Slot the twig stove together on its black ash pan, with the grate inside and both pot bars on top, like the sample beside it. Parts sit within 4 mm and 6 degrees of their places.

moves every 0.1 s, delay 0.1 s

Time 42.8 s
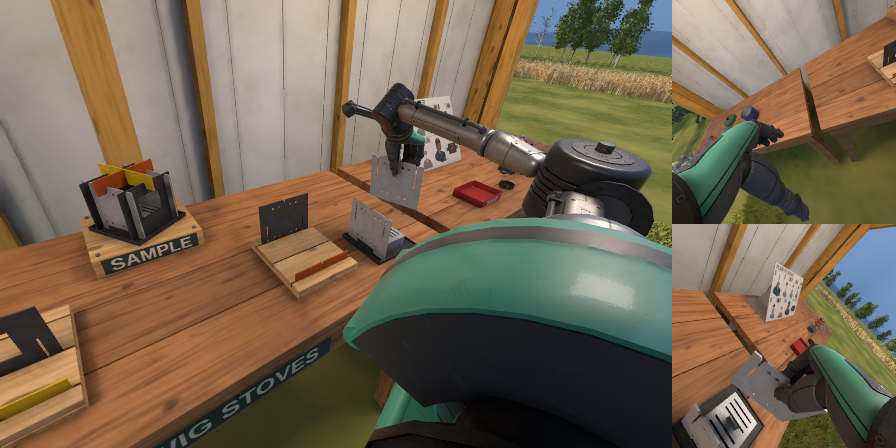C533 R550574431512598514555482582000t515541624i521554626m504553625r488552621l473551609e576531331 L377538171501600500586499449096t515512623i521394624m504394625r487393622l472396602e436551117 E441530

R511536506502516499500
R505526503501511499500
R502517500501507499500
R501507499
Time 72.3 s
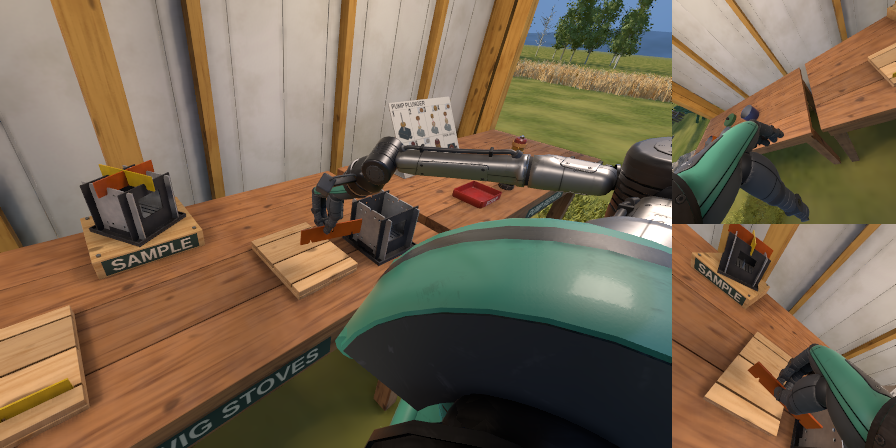C532 R506584387497600506437493577000t516541624i521555625m504552625r488550621l473550609e590525316 L377538171501600500586499449096t515512623i521394624m504394625r487393622l472396602e436552118 E441530

R539472540
R543483545501500499500
R545493547
R545497546501500499500
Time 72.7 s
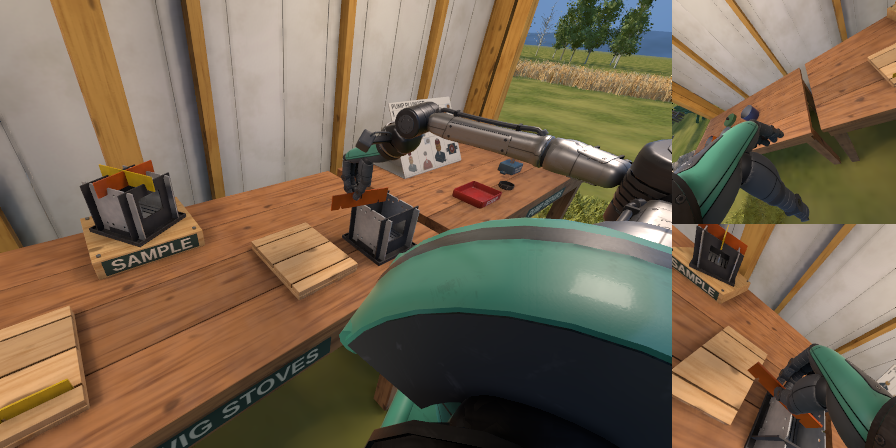C533 R523573404498600507437493577000t516541624i521555625m504552625r488551621l473550609e591525315 L377538171501600500586499449096t515512623i521394624m504394625r487393622l472396602e436552118 E441530

R542503542
R536508536502500499500
R523513524
R512513512
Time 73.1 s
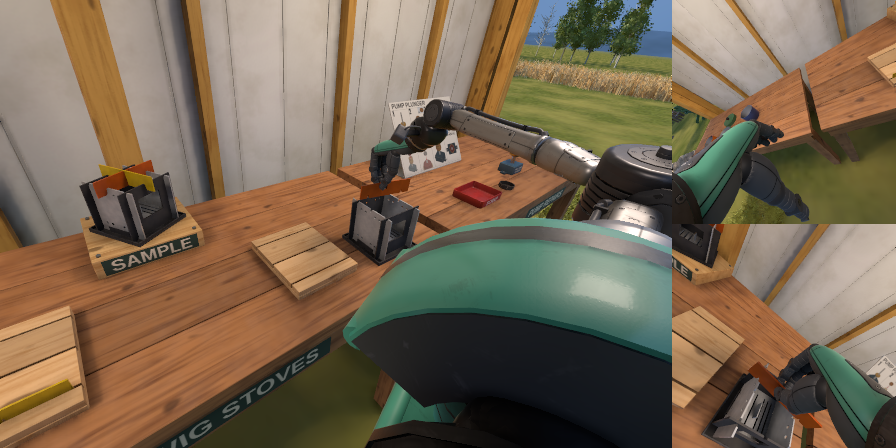C533 R539575420498600508437493577000t516541624i521555625m504552625r488551621l473550609e587528321 L377538171501600500586499449096t515512623i521394624m504394625r487393622l472396602e436552118 E441530

R504509504501501499500
hold
hold
Rt500516494m501494497r499500500
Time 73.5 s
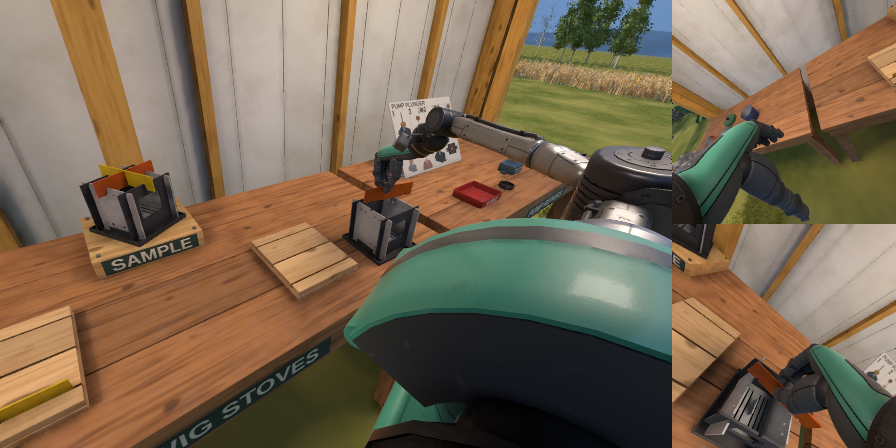C533 R541578422499600509437493578000t516541624i521555625m504552625r488551621l473550609e585529322 L377538171501600500586499449096t515512623i521394624m504394625r487393622l472396602e436552118 E441530

R500500500500499499500
R500501500500494499500
R499502500500489498500
R500503500500488498500r501498499
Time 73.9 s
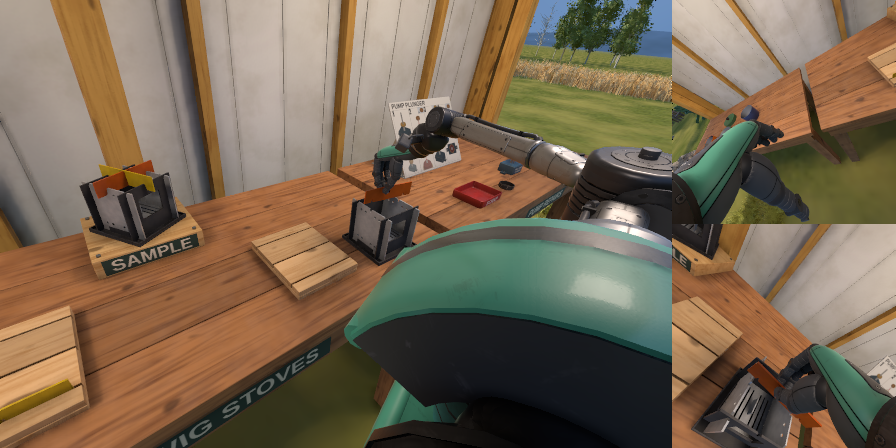C533 R541579422499600508433493574000t516541624i521555625m504552625r487551621l473550609e585530323 L377538171501600500586499449096t515512623i521394624m504394625r487393622l472396602e436552118 E441530

R500503500499491499500
R500507500499495499500
R500511500t499516493r500499500
R500513500
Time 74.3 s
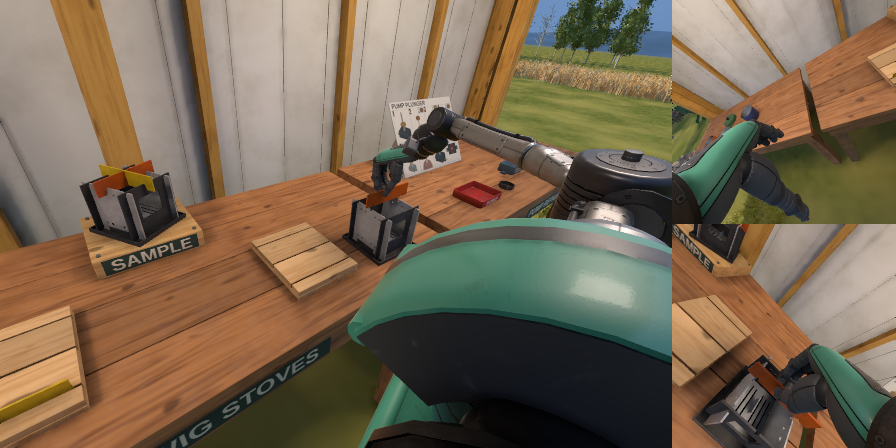C533 R541582422501600507425495566000t516541624i521555625m504552625r488550621l473550609e583531325 L377538171501600500586499449096t515512623i521394624m504394625r487393622l472396602e436552118 E441530

R500512500
R500511500
R500509500
hold
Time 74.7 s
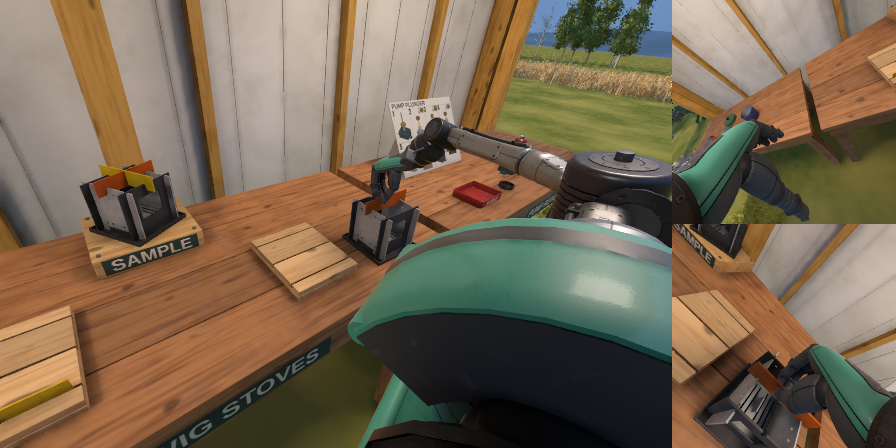C533 R541587422501600507425496566000t516541624i521555625m504552625r488551621l473550609e583532325 L377538171501600500586499449096t515512623i521394624m504394625r487393622l472396602e436552118 E441530

R500501500
hold
hold
Rt499508497i500495498m500497498
R500499500t500499500i500499500m500499500r500500501
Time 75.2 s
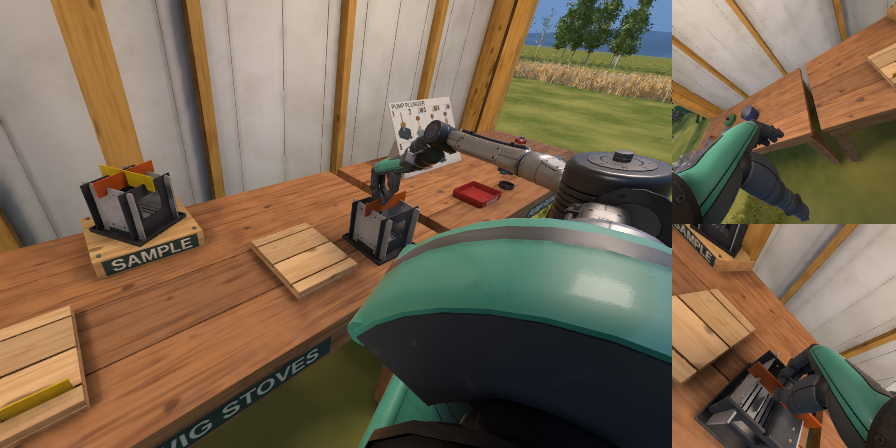C533 R541587423500600508425495566000t516541624i521555625m504552625r488550621l473550609e583532325 L377538171501600500586499449096t515512623i521394624m504394625r487393622l472396602e436552118 E441530

R500497500i500501500m500501500r500501500l500501500
R500493500t500499500i500502500m500502500r500502500l500502500
R500481500t500499500i500502500m500503500r500503500l500503500
R498471498t500498500i500503500m500503500r500504500l500504500
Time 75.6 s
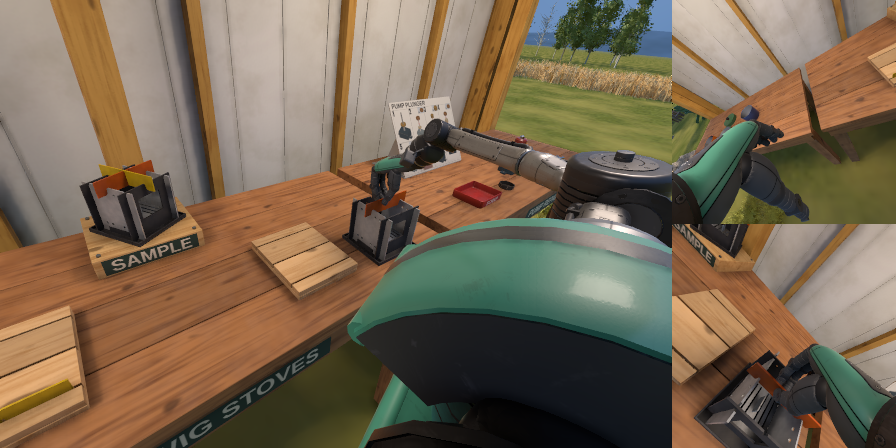C533 R541586422501600508425496566002t516538624i521556625m504554625r488551621l473551609e583532325 L377538171501600500586499449096t515512623i521394624m504394625r487393622l472396602e436552118 E441530

R489471489500501501500t500492500i500508500m500510500r500511500l499512500
R477478479t499490500i500509500m500511500l500513500e510497490
R464490468500501500500i500506500r500510500l500510500
R454501460500501500500l500507500
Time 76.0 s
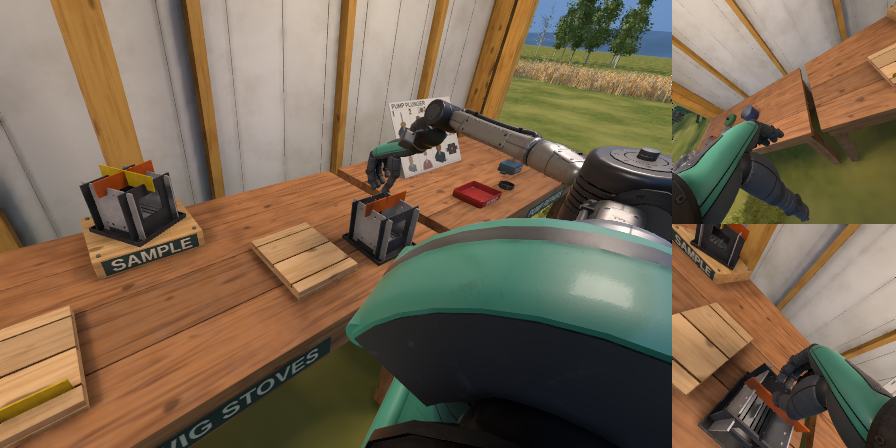C533 R536576418500600508426495567017t516532624i521564625m504563625r488561621l472562609e585530323 L377538171501600500586499449096t515512623i521394624m504394625r487393622l472396602e436552118 E441530

R449509455499502501500
R448511454
R448511454499502501500
R448512455e496497504
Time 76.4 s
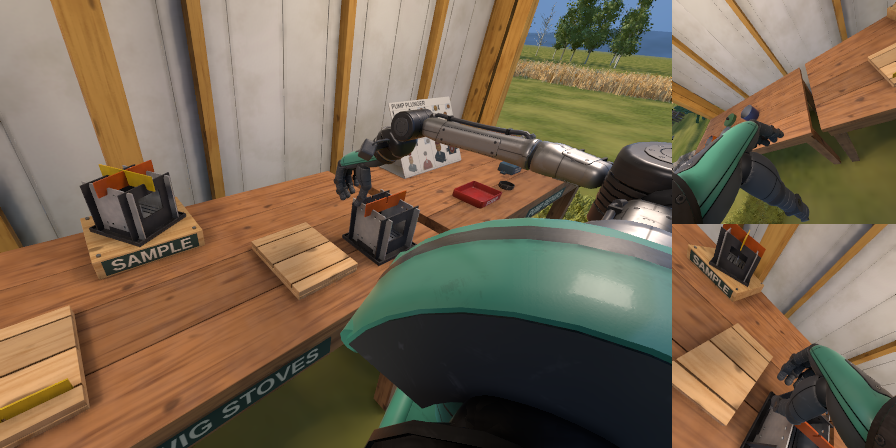C533 R516578401500600508427495569023t515528624i521566625m504567626r488567621l472569609e589526318 L377538171501600500586499449096t515512623i521394624m504394625r487393622l472396602e436552118 E441530

R448512455499502502500e492502509
R448512455e489505513
R448511454499502501500e484506518
R448512454499502501500e479509522
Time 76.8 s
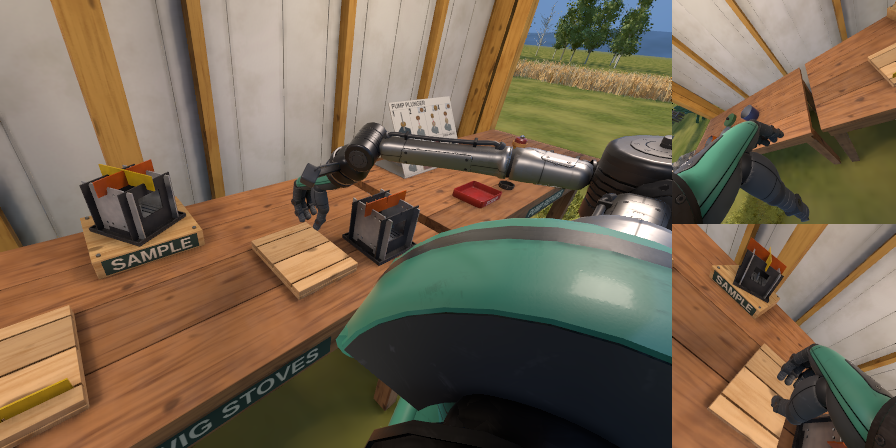C533 R495583383499600507429494570024t515528624i521566625m504567626r488567621l472569609e586526321 L377538171501600500586499449096t515512623i521394624m504394625r487393622l472396602e436551118 E441530

R448512455
R449512455500502501500
R449511455500502501500
R449511455499502501500
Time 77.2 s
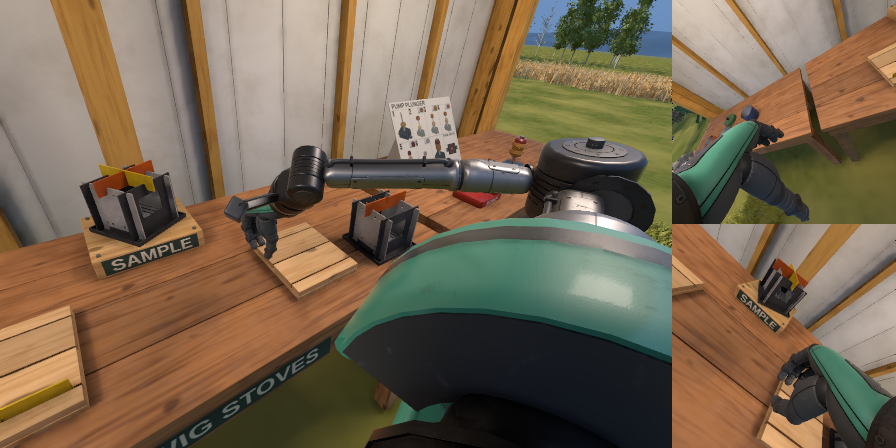C533 R473588364499600507431494572024t515528624i521566625m504567626r488567621l472569609e575531331 L377538171501600500586499449096t515512623i521394624m504394625r487393622l472396602e436552118 E441530

R448512455499502501500
R448512455
R449512455500502501500e435524515
R449511455e433522509
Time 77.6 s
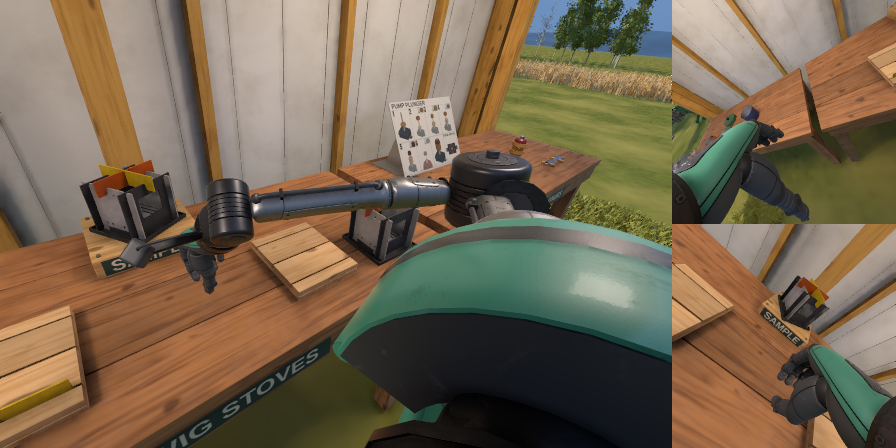C533 R452593345498600506433494574024t515528624i521566625m504567626r488567621l472569609e553540342 L377538171501600500586499449096t515512623i521394624m504394625r487393622l472396602e436552118 E441530

R448511454500501501500e431521502
R449512454499501501500e431521494
R449511454499502501500e432519487
R449511455e434516481
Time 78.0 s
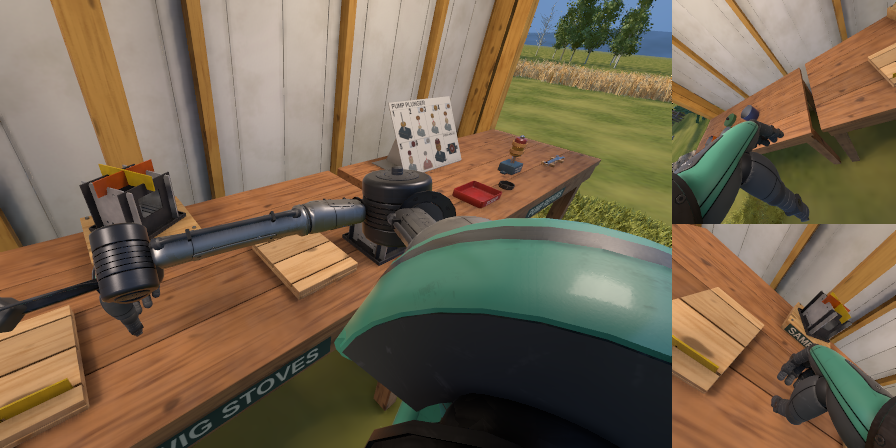C533 R430598327497600506435494576024t515528624i521566625m504567626r488567621l472569609e525549343 L377538171501600500586499449096t515512623i521394624m504394625r487393622l472396602e436551118 E441530

R451511456500501501500e439513476
R456510460500501501500e447511473
R468507470500501501500e463508478
R479504481e477504485
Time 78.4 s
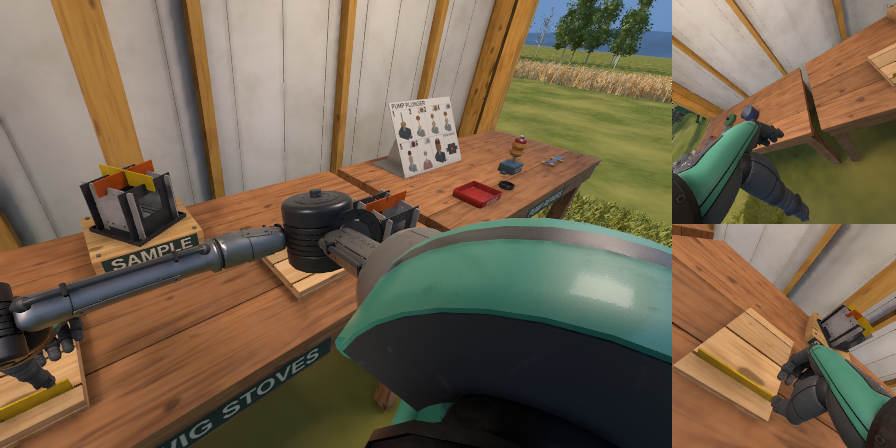C533 R410602309497600506437494577024t515528624i521566625m504567626r488567621l472569609e500555334 L377538171501600500586499449096t515512623i521394624m504394625r487393622l472396602e436552118 E441530

R491502492
R497500497
hold
hold
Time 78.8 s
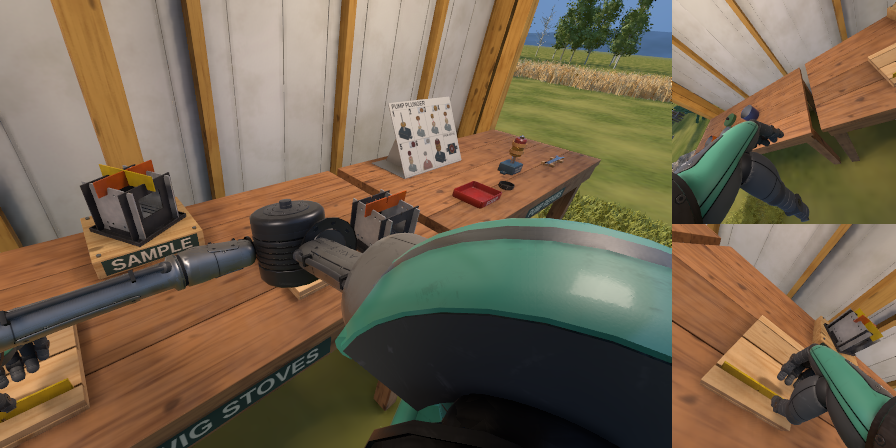C533 R404604304496600506437493577024t515528624i521566625m504567626r488567621l472569609e493556329 L377538171501600500586499449096t515512623i521394624m504394625r487393622l472396602e436552118 E441530

R501507500t500502500i500498500m500497499r500498500l500497500
R500515501t500505500i500496500m500494499r500495500l500495500
R500519501m500495500l500495500
R500516500t500504500i500496500m500496500r500495500l500495500
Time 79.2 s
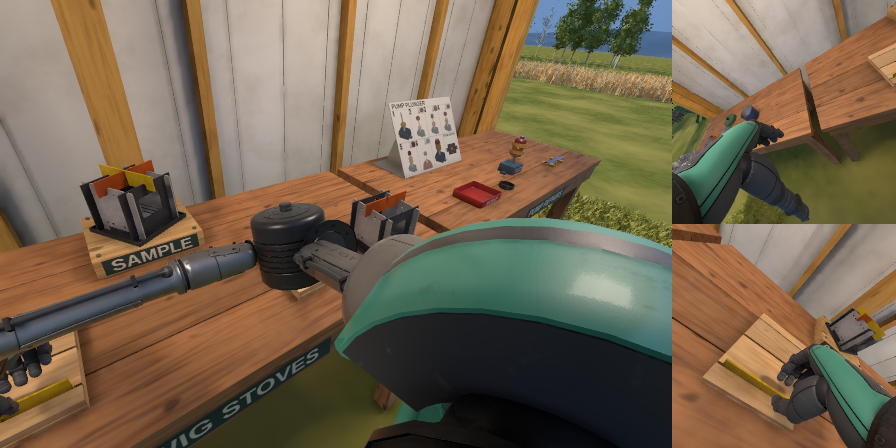C533 R404607304496600506437493577019t515530624i521564625m504564625r488564621l472566609e494557329 L377538171501600500586499449096t515512623i521394624m504394625r487393622l472396602e436552118 E441530

R501510500t500503500i500496500m500496500r500495500l500495500
Rt500503500i500496500m500495500r500495500l500495500
R500500500t500504500i500496500m500496500r500495500l500495500
Rt500504500i500496500m500495500r500495500l500495500
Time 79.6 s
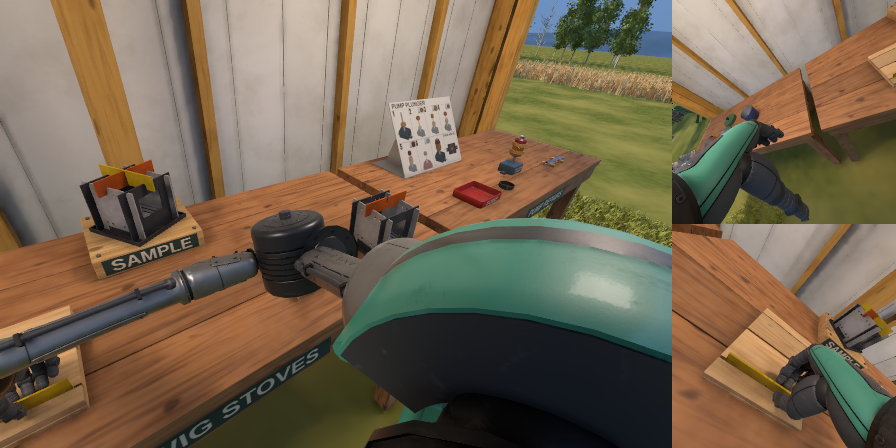C533 R405611304496600506437493577009t515534624i521559625m504558625r488558622l472559609e494559329 L377538171501600500586499449096t515512623i521394624m504394625r487393622l472396602e436552118 E441530

Rt500504500i500496500m500495500r500495500l500495500
Rt500504500i500495500m500495500r500496500
Rt500499500i500495500m499500500r500499500
Rt500504498i500499499m500499499r500499499l500497500
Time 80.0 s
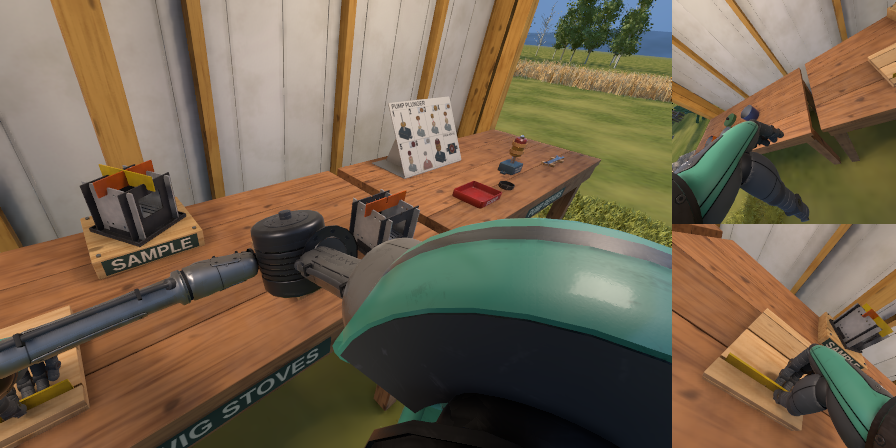C533 R404611304496600506437493577001t515538625i521554625m504553626r488553622l472554609e494559329 L377538171501600500586499449096t515512623i521394624m504394625r487393622l472396602e436552118 E441530

Rt501512496i500497498m500497498r500498499
R500499500t502519493i500494497m501495498
R500491500t502518493i499493497
R501481500500501500500i499492497r501496499
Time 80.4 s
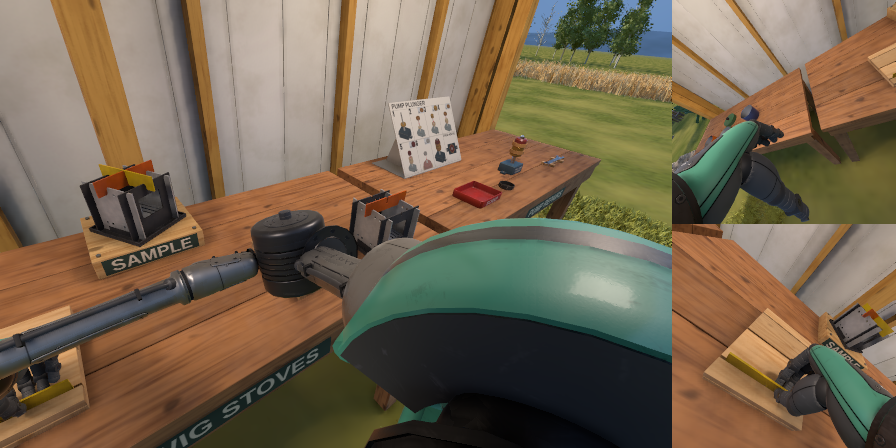C533 R404611304496600506437493577000t515539624i521553625m504553625r487553622l472551609e494559329 L377538171501600500586499449096t515512623i521394624m504394625r487393622l472396602e436552118 E441530

R505466504500505500500m500494497r501496498
R512455510500509500500e502482508
R524455520500512500500t501516494i499490496r500499499e512481514
R537463531500514500500e526484520
